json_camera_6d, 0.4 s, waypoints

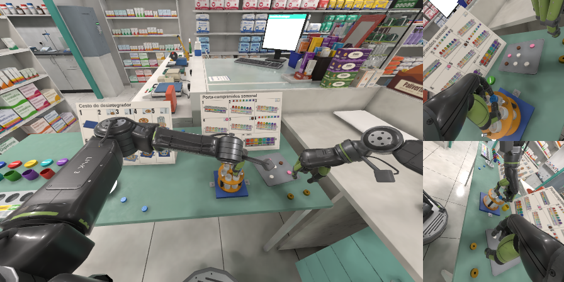R 323 131 498, 0 76 65, -94 -23 27, 18, tips 15 24 124, 15 70 125, 6 43 74, -10 41 66, -22 39 60. L 106 114 560, 0 76 66, -44 59 -68, 7, tips 18 -31 106, 18 -62 108, 6 -44 65, -10 -43 57, -22 -42 52. Base. Camera 547, 0 -76 -65
{"right": {"position": [0.323, 0.131, 0.498], "rotation": [-0.354, 0.612, -0.708, -0.935, -0.233, 0.266], "gripper": 0.018, "thumb": [0.015, 0.024, 0.124], "index": [0.015, 0.070, 0.125], "middle": [0.006, 0.043, 0.074], "ring": [-0.010, 0.041, 0.066], "little": [-0.022, 0.039, 0.060]}, "left": {"position": [0.106, 0.114, 0.560], "rotation": [0.900, 0.286, -0.329, -0.436, 0.590, -0.680], "gripper": 0.007, "thumb": [0.018, -0.031, 0.106], "index": [0.018, -0.062, 0.108], "middle": [0.006, -0.044, 0.065], "ring": [-0.010, -0.043, 0.057], "little": [-0.022, -0.042, 0.052]}, "base": [0.000, 0.000, 0.000]}

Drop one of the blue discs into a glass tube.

{"right": {"position": [0.323, 0.131, 0.498], "rotation": [-0.354, 0.611, -0.708, -0.935, -0.233, 0.267], "gripper": 0.018, "thumb": [0.015, 0.024, 0.124], "index": [0.015, 0.069, 0.125], "middle": [0.007, 0.043, 0.074], "ring": [-0.010, 0.041, 0.065], "little": [-0.021, 0.039, 0.060]}, "left": {"position": [0.105, 0.117, 0.563], "rotation": [0.900, 0.286, -0.329, -0.436, 0.590, -0.680], "gripper": 0.000, "thumb": [0.018, -0.033, 0.105], "index": [0.018, -0.057, 0.106], "middle": [0.006, -0.044, 0.065], "ring": [-0.010, -0.043, 0.057], "little": [-0.022, -0.042, 0.052]}, "base": [0.000, 0.000, 0.000]}
